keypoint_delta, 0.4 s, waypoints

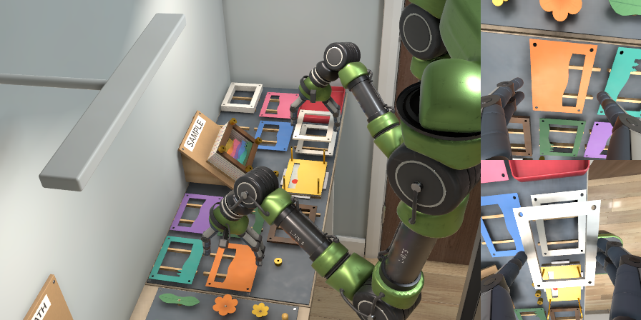R 132 1037 1405, 0 100 0, 97 0 -23, 104, tips 0 -61 146, 12 61 147, -12 61 147. L -103 1078 962, 0 100 0, -97 0 23, 113, tips 0 66 146, 12 -65 147, -12 -65 147. Base. Camera 1128, -5 63 77, 100 8 0

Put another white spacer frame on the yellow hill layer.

R461498374515500495487500502t500505501i500496501m500495501 L500500499496500502504500500t500500500i500500500m500500500 B500500500
